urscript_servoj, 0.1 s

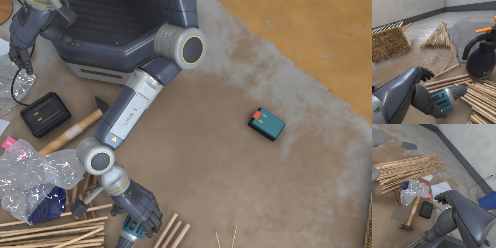R joints -93 45 48 109 -77 -111 56, 351 -3 407, 4 11 -99, 63 -77 -6, 96, tips 15 -12 123, 21 106 124, 4 106 125, -13 107 122, -28 104 102. L joints 12 45 -52 48 -9 -69 118, 671 219 193, 40 -12 -91, -27 -96 1, 92, tips 15 7 124, 21 -100 125, 4 -100 125, -12 -101 122, -28 -99 105. Torso joints 9. Camera 624 348 1038, -27 -5 -96, -19 98 0
servoj([-1.6278, 0.7775, 0.8440, 1.8964, -1.3522, -1.9445, 0.9726]) # right
rq_move(0) # right
set_thumb([0.015, -0.012, 0.123]) # right
set_index([0.021, 0.106, 0.124]) # right
set_middle([0.004, 0.106, 0.125]) # right
set_ring([-0.013, 0.107, 0.122]) # right
set_little([-0.028, 0.104, 0.102]) # right
servoj([0.2175, 0.7792, -0.9081, 0.8349, -0.1617, -1.1997, 2.0671]) # left
rq_move(11) # left
set_thumb([0.015, 0.007, 0.124]) # left
set_index([0.021, -0.100, 0.125]) # left
set_middle([0.004, -0.100, 0.125]) # left
set_ring([-0.012, -0.101, 0.122]) # left
set_little([-0.028, -0.099, 0.105]) # left
set_torso([0.009])

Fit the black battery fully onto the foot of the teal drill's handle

servoj([0.2152, 0.7805, -0.9069, 0.8293, -0.1624, -1.1937, 2.0693]) # left
set_middle([0.004, -0.101, 0.125]) # left
set_little([-0.028, -0.101, 0.104]) # left
